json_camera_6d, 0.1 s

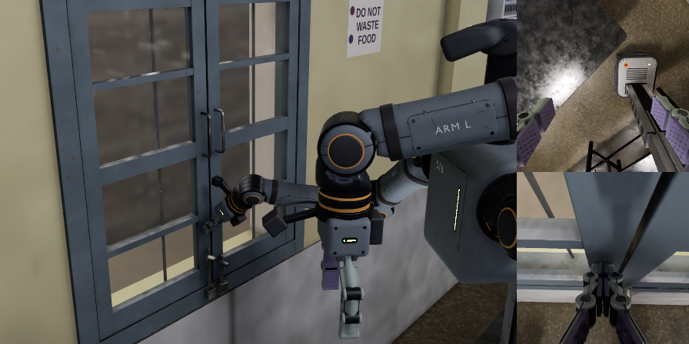R -140 159 1711, -56 49 67, 65 -24 72, 0. L 105 182 772, 0 95 32, -7 -32 95, 106. Camera 1766, 0 -95 -32
{"right": {"position": [-0.140, 0.159, 1.711], "rotation": [-0.516, -0.836, 0.186, 0.650, -0.241, 0.721], "gripper": 0.000}, "left": {"position": [0.105, 0.182, 0.772], "rotation": [-0.997, 0.023, -0.069, -0.073, -0.319, 0.945], "gripper": 0.106}}

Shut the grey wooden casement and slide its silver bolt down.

{"right": {"position": [-0.133, 0.164, 1.707], "rotation": [-0.516, -0.836, 0.186, 0.650, -0.241, 0.721], "gripper": 0.036}, "left": {"position": [0.105, 0.182, 0.771], "rotation": [-0.997, 0.022, -0.069, -0.073, -0.319, 0.945], "gripper": 0.106}}
